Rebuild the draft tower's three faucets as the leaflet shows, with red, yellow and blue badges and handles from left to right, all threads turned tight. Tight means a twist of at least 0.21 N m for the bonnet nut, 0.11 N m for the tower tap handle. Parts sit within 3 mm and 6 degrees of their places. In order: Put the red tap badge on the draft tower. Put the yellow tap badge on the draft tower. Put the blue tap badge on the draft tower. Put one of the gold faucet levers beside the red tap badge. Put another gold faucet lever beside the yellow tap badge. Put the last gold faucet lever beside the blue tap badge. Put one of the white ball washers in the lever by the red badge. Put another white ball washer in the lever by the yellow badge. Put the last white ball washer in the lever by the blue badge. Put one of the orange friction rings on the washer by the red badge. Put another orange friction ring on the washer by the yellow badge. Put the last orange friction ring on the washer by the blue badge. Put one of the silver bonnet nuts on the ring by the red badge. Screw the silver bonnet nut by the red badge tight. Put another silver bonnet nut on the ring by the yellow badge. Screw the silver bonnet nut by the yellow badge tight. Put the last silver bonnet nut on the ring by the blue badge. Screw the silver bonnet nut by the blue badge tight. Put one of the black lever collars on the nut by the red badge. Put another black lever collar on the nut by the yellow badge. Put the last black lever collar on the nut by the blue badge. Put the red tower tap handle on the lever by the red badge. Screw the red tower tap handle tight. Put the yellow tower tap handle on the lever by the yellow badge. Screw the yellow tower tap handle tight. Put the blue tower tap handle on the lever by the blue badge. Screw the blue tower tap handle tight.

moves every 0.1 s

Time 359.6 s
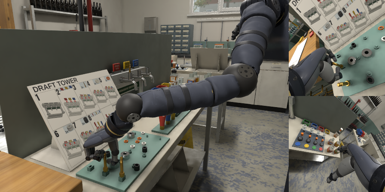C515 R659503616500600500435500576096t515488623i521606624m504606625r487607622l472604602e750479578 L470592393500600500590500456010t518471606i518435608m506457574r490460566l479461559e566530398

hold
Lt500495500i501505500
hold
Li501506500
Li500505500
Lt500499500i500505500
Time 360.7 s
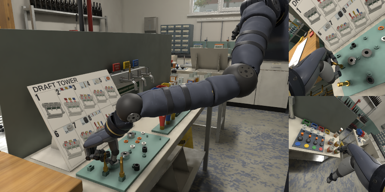C515 R659503616500600500435500576096t515488623i521606624m504606625r487607622l472604602e750479578 L470592393500600500590500456000t518465606i519446608m507457573r490460564l479461558e566531398

Lt501495498i501504498m500500497r500500497l501499497
Lt500496499m500500497r500500497l501499498
Lm500500497r500500497l500500498
Lm500500497r500500497l500500498
hold
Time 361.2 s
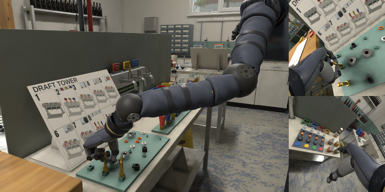C515 R659503616500600500435500576096t515488623i521606624m504606625r487607622l472604602e750479578 L470592393500600500590500456000t518465606i519445608m507457568r490460560l479460554e566531398

L500498500m500500497r500499498l500499498
L500493500
L500490500
L500489500m500499499r500499499l500499499
L501489502
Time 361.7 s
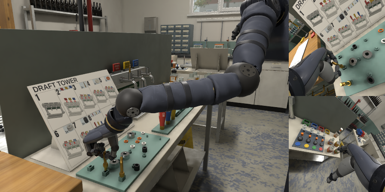C515 R659503616500600500435500576096t515488623i521606624m504606625r487607622l472604602e750479578 L470588393500600500590500456000t518465606i519446608m507456565r490459558l478459552e567530396

L501486506
L502483514
L504478525
L506474536
L507471543
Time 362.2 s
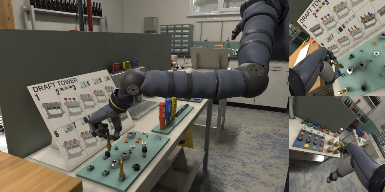C515 R659503616500600500435500576096t515488623i521606624m504606625r487607622l472604602e750479578 L472579403500600500590500456000t518465606i519446608m507456565r490458558l478459552e571530394

L506470547
L506471548
L506471548
L506471548
L506472548
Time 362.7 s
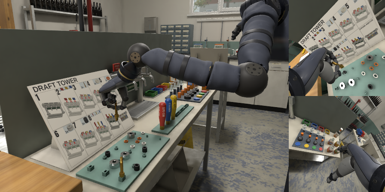C515 R659503616500600500435500576096t515488623i521606624m504606625r487607622l472604602e750479578 L475563428500600500590500456000t518465606i519446608m507456565r490458558l478459552e571529394

L507473549
L507474549
L506474549
L506474549
L507475550
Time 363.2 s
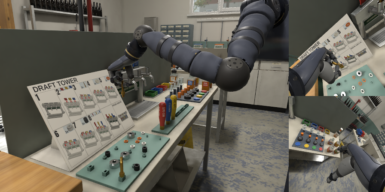C515 R659503616500600500435500576096t515488623i521606624m504606625r487607622l472604602e750479578 L479549455500600500590500456000t518465606i519446608m507456565r490458558l478459552e560526398

L507476550
L507476550
L507476551
L507477551
L507478551
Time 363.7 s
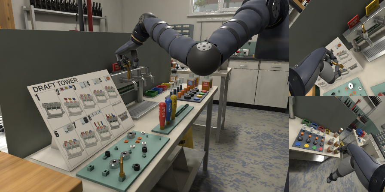C515 R659503616500600500435500576096t515488623i521606624m504606625r487607622l472604602e750479578 L482536482500600499590500456000t518465606i519446608m507456565r490458558l478459552e543517406

L507479551
L507480551
L507481553
L507482554
L507483554t502496498r499499499
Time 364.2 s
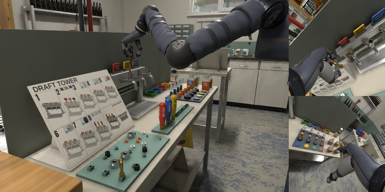C515 R659503616500600500435500576096t515488623i521606624m504606625r487607622l472604602e750479578 L486525512500600500590500456000t518465606i519446608m507456565r490458558l478459552e530515431

L508485554
L508488555
L508493555
L508499555
L507509550
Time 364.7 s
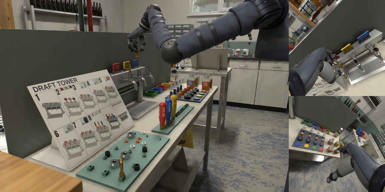C515 R659503616500600500435500576096t515488623i521606624m504606625r487607622l472604602e750479578 L490521539500600500590500456000t519465606i519446608m507456565r490458557l478459552e528515461

L506521541
L504527527
L502526513
L501518503
L500508499500499500500
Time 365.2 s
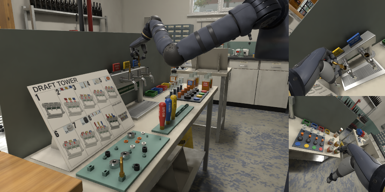C515 R659503616500600500435500576096t515488623i521606624m504606625r487607622l472604602e750479578 L492533552500600500590500456000t519465606i519446608m507456565r490458557l478459552e531519470

hold
hold
L502503500502500503500
L503506499503500505500
L502507498
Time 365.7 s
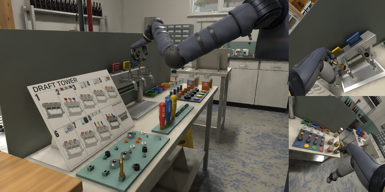C515 R659503616500600500435500576096t515488623i521606624m504606625r487607622l472604602e750479578 L493534552496600502590504456000t519465606i519446608m507456565r490458557l478459552e532520468

L501506499
L500508500
L500510501
L500513500
L500514500
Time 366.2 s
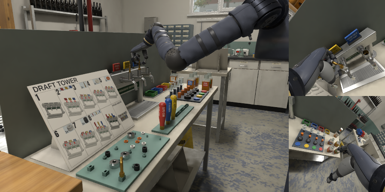C515 R659503616500600500435500576096t515488623i521606624m504606625r487607622l472604602e750479578 L493539552496600502590505456000t519465606i519446608m507456565r490458557l478459552e533523466

L500511500
L500506500
L500503500
hold
hold
